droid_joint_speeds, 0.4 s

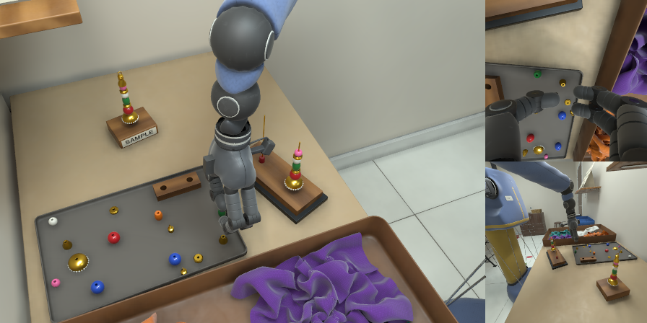R joints 100 41 -113 107 -62 2 46, 765 -187 87, 9 15 -98, -32 94 12, 18, tips 0 -21 159, 15 20 160, -15 20 160. Torso joints 704. Base. Camera 807 324 820, -9 -66 -75, -99 13 1

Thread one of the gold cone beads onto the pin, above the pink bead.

[-0.10, 0.02, -0.08, -0.06, 0.29, -0.08, -0.68, 0.87, 0.000, 0.000, 0.000, 0.000, 0.000, 0.000, 0.000, 0.000, 0.000, 0.000, 0.000, 0.000, 0.000]
